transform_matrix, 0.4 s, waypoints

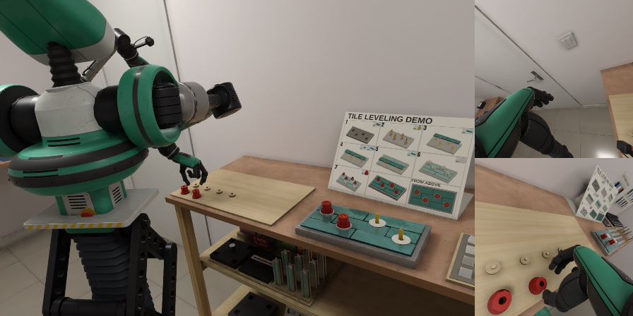R 411 -112 927, 0 1 -100, 18 -98 -1, 37, tips 14 20 124, 24 73 125, 6 73 125, -10 40 66, -21 39 60. L 548 60 1295, 0 0 -100, -100 0 0, 96, tips 15 12 123, 21 -106 124, 4 -106 125, -13 -107 122, -28 -104 102. Base. Camera -705 -555 1412, 92 21 -33, 18 -97 -13
right matrix: 0.983 0.181 -0.001 0.411 0.181 -0.983 0.007 -0.112 0.001 -0.007 -1.000 0.927; gripper: 0.037; thumb: 0.014 0.020 0.124; index: 0.024 0.073 0.125; middle: 0.006 0.073 0.125; ring: -0.010 0.040 0.066; little: -0.021 0.039 0.060
left matrix: 0.000 -1.000 -0.001 0.548 -1.000 0.000 0.000 0.060 0.000 0.001 -1.000 1.295; gripper: 0.096; thumb: 0.015 0.012 0.123; index: 0.021 -0.106 0.124; middle: 0.004 -0.106 0.125; ring: -0.013 -0.107 0.122; little: -0.028 -0.104 0.102
base: 0.000 0.000 0.000

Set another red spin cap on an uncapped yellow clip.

right matrix: 0.983 0.181 0.008 0.412 0.181 -0.983 0.008 -0.110 0.010 -0.007 -1.000 0.885
left matrix: 0.000 -1.000 -0.001 0.548 -1.000 0.000 -0.001 0.060 0.001 0.001 -1.000 1.295
